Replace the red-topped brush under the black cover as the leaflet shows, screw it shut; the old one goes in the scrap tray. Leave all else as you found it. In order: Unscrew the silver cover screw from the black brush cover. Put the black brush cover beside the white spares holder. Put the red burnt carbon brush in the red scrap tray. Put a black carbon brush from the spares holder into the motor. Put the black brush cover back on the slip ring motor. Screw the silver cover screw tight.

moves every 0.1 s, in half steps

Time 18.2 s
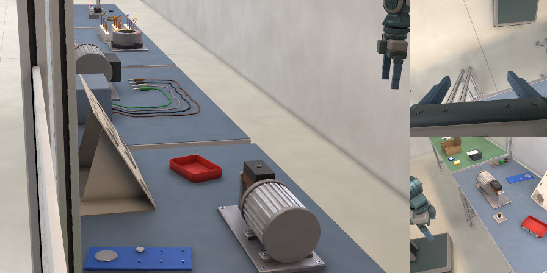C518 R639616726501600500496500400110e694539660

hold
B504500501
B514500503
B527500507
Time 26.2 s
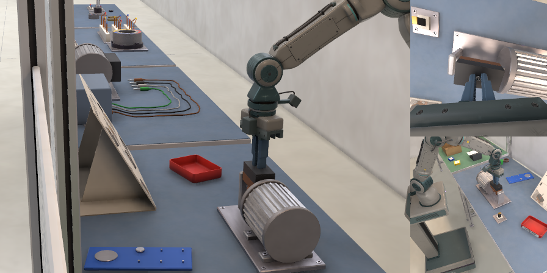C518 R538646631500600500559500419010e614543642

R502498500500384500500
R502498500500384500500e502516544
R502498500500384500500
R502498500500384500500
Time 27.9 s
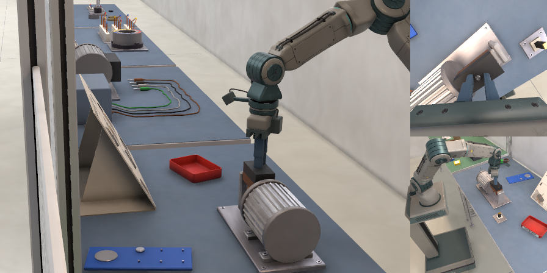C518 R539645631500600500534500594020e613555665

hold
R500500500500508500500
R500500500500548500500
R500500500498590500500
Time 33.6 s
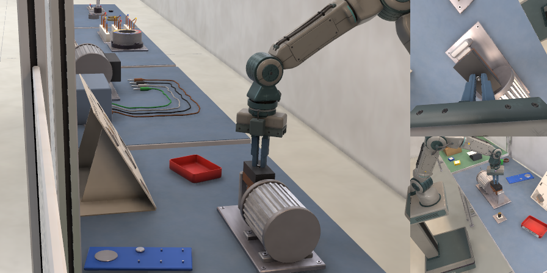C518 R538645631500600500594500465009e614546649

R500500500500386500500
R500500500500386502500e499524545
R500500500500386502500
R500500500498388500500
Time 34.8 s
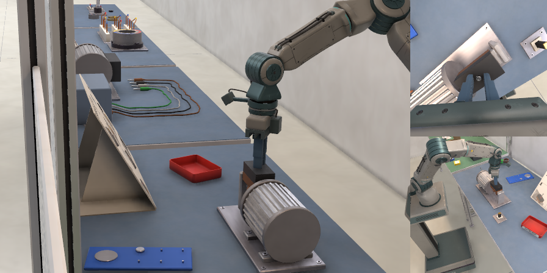C518 R538645631500600500534500594019e613555664

hold
R500500500500508500500
R500502500500548500500e501492488
R500500500500590500500
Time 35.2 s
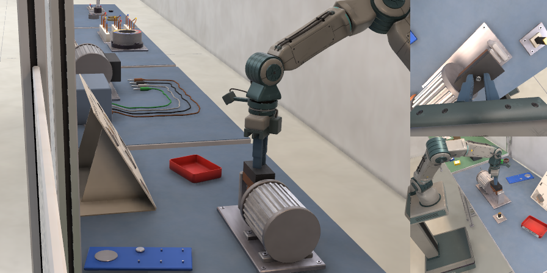C518 R538645631500600500548500588019e613554663

R500500498500610498500
R500498498500614498500
R500500500500614500500
R500500500500614500500e503478464
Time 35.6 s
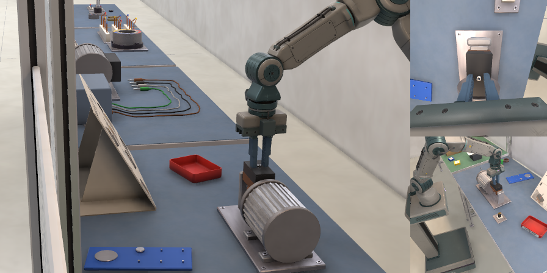C518 R538645631500600500597500523019e613548654

R502498500500614500500
R500498500500612500500
R500500500500612500500
R500500500500614498500
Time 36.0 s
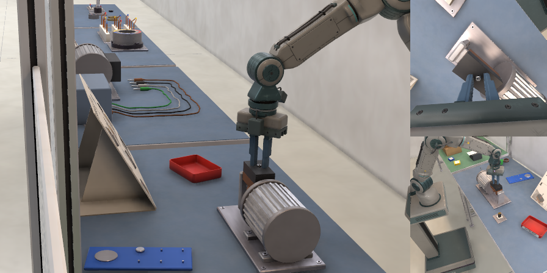C518 R538645631499600500582500442019e614544646

R500500500499614498500
R500500500500614500500e499490473
R500500500500614500500
R500500500500614500500
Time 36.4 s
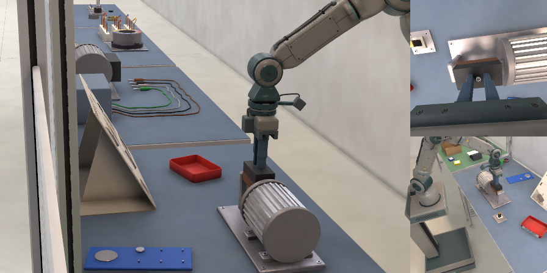C518 R538645631500600500509500400019e613541639

R500500500500612500500
R500498500500612500500
R500498500498614500500
R500500500498614500500
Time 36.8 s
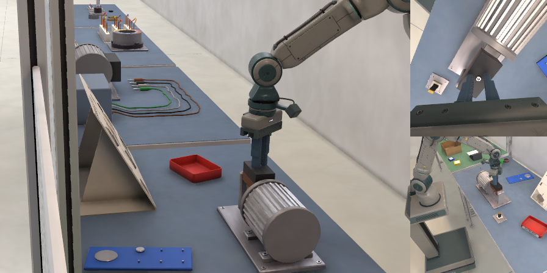C518 R538645631500600500431500428019e613540631

R500500500500614498500e497498479
R500500500500614498500
R500500500500614500500
R500500500500614500500
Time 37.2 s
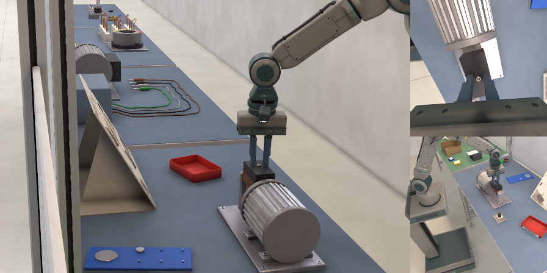C518 R538645631500600500400500505019e612539626

R500500500500614500500
R500500500500612500500
R500500500500612500500
R500500500500606500500
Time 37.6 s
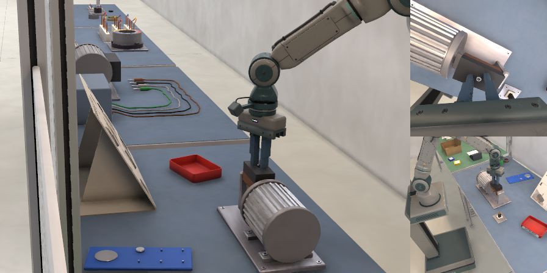C518 R538645631500600500438500578019e612539620

R500500500500566500500
R500500500500524500500
hold
hold
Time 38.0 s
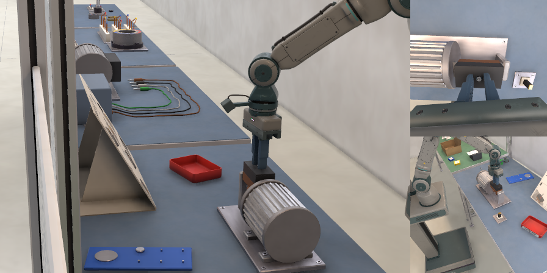C518 R538645631500600500464500593019e611539618

R500500500500498500481
hold
R500500500500500500500
hold
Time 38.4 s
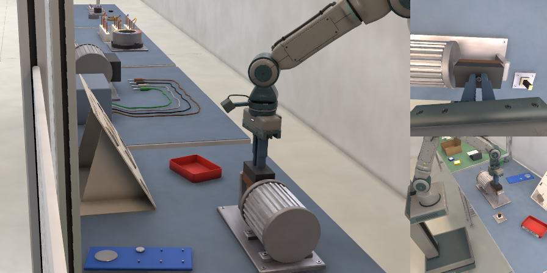C518 R538645631500600500464500593010e611539618

R500500500500492500500e502500509
R500500500500452500500e503500519
R500500500500410500500
R500500500500390500500
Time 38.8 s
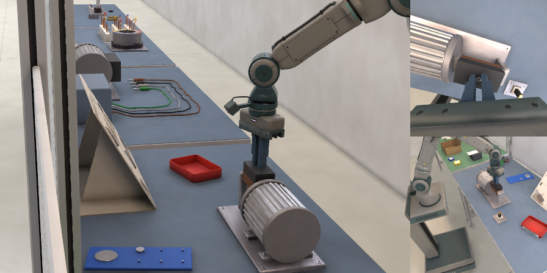C518 R538645631500600500442500582010e612540621

R500500500500388500500
R500500500500386502500
R500500500500386502500
R500500500500386500500
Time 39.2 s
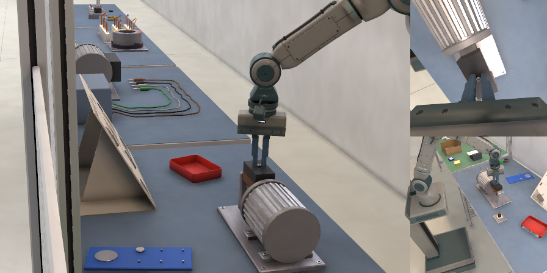C518 R538645631500600500400500500010e613540626

R500500500500386500500e502504532
R500500500500386500500
R500500500500386500500
R500500500500388500500
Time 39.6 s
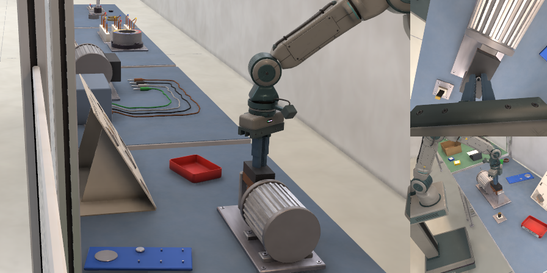C518 R538645631500600500435500424010e613540632

R500500500500388502500
R500500500500386502500e502506535
R500500500500386500500
R500500500500386500500
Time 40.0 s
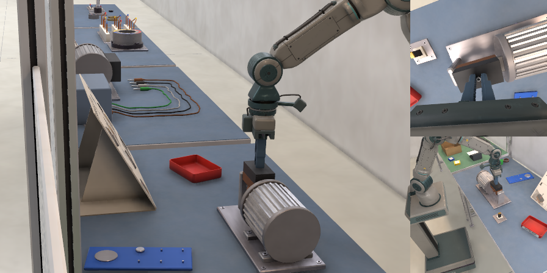C518 R538645631500600500504500400010e613542639

R500500500500386502500
R498500500500386502500
R500500498500386500500e501516539
R500500498501386502500
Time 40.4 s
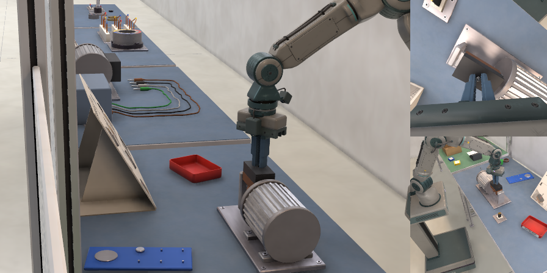C518 R538645631500600500584500446010e613544646

R500500498500386502500
R500500498500386500500
R500500498500386500500e498524543
R500500498500388500500
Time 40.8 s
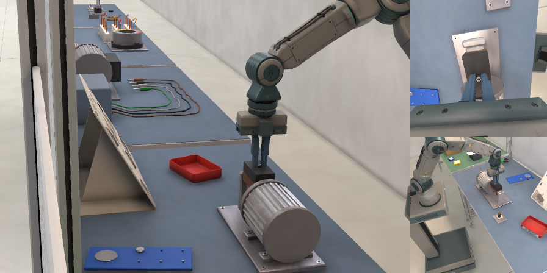C518 R538645631500600500596500529010e613548655

R500500498498388500500
R500500498498386500500
R500500498500394502500
R500500498500434502500
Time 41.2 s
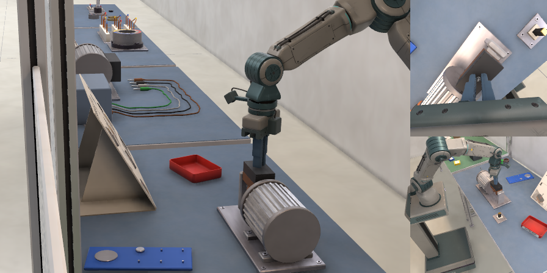C518 R538645631500600500544500590010e613554663

R500500498498476500500
hold
hold
R500500498500500500510
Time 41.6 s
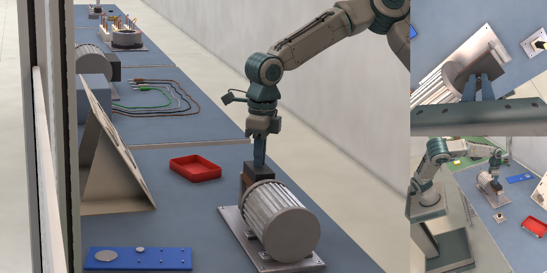C518 R538645631500600500534500594010e613555664

hold
hold
R501500502
R501500502500508500500
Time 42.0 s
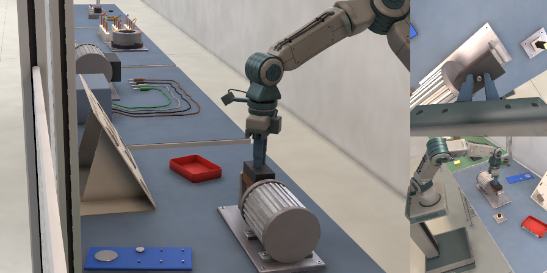C518 R538645631500600500534500594020e613555664

R500500500500548500500e502490490
R500500500500590500500
R500500500500610500500
R500498498500614500500
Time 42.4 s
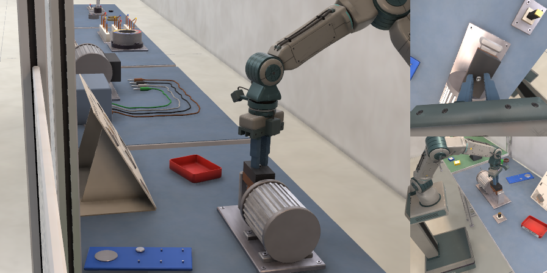C518 R538645631500600500579500562020e613551659

R500498498500614500500
R500500500500614500500
R500500500500614498500e500484467
R500500500500614498500
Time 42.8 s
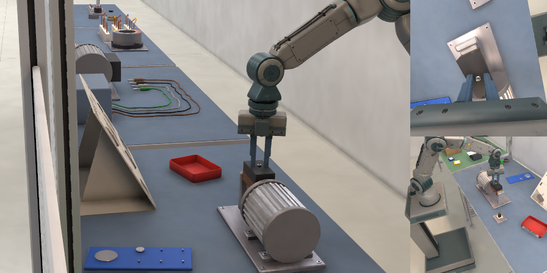C518 R538645631500600500598500481020e614546650

R500500502500614500500
R500498500500614500500
R500498500498612500500
R498500500500612500500
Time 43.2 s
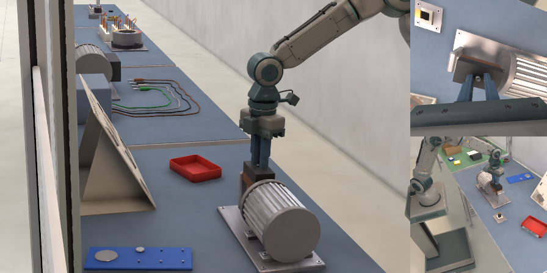C518 R538645631500600500550500413020e614542642

R500500500500614498500
R500500500500614500500e499494473
R500500500500614500500
R502500500498614500500
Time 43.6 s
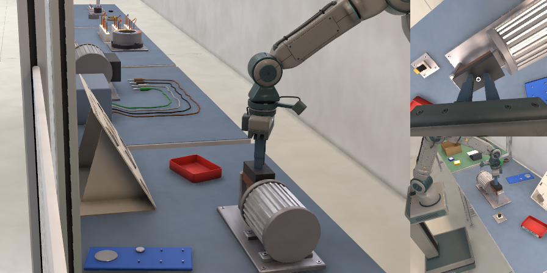C518 R538645631500600500467500406020e613541635

R500500500500614500500
R500500500500614500500
R500500500498612500500
R500500500498612500500
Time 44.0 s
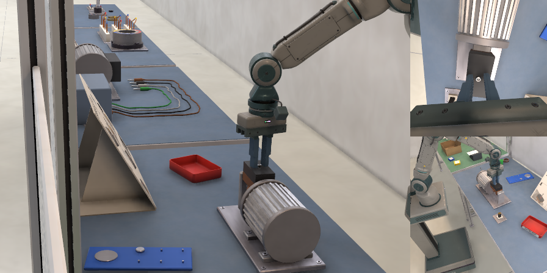C518 R538645631500600500407500463020e613540628

R500500500500614498500e497498479
R500500500500614498500
R500500502500614500500
R500498500500614500500
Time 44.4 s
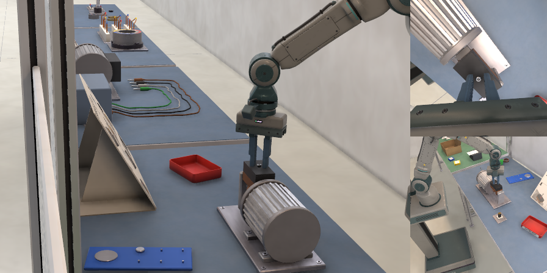C518 R538645631500600500411500546020e612539623

R500500498500614500500
R500500500500606500500
R500500500500566500500
R500500500500524500500
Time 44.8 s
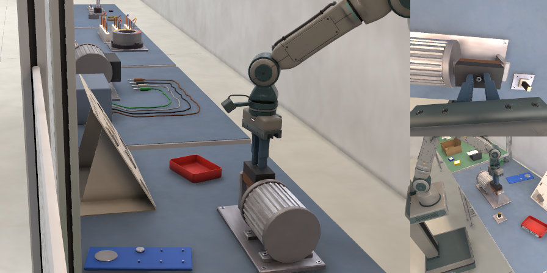C518 R538645631500600500463500593020e612539618

hold
hold
R500500500500498500480
hold
